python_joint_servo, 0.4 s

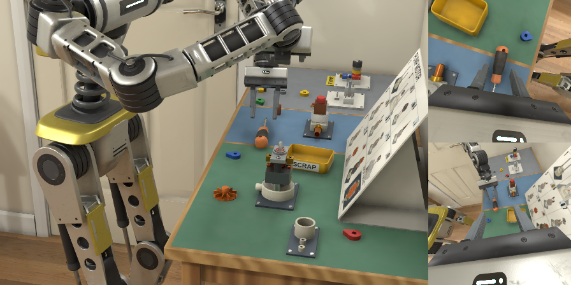R joints 77 25 -61 79 -61 79 -55, 471 19 309, -23 78 -57, 96 29 0, 60. L joints 85 80 -114 123 -89 41 -36, 346 236 70, 16 -47 -87, -95 -32 0, 46. Torso joints 471. Base. Camera 944 -1324 753, -39 82 -42, 90 43 1
right.servo_j([1.349, 0.435, -1.057, 1.372, -1.071, 1.377, -0.964])
right.gripper.move(0.060)
left.servo_j([1.487, 1.395, -1.992, 2.145, -1.551, 0.707, -0.632])
left.gripper.move(0.046)
torso.move(0.471)
base.move(0.000, 0.000, 0.000)

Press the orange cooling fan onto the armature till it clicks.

right.servo_j([1.332, 0.559, -1.092, 1.479, -1.159, 1.315, -0.858])
left.servo_j([1.486, 1.395, -1.992, 2.144, -1.550, 0.706, -0.634])
